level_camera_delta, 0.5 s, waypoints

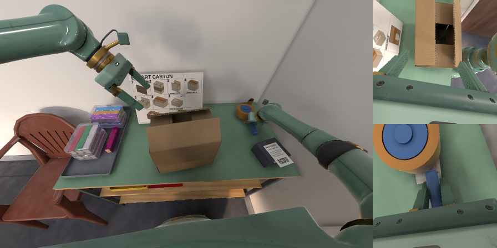R 412 594 517, 8 88 46, 99 -2 -13, 22. L -144 253 337, 57 82 0, -1 0 -100, 100. Base. Head -7 50. Camera 630, 0 77 64, 100 0 0

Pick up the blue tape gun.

R487508502501503501478 L500501500501500501500 B500500500 E501500
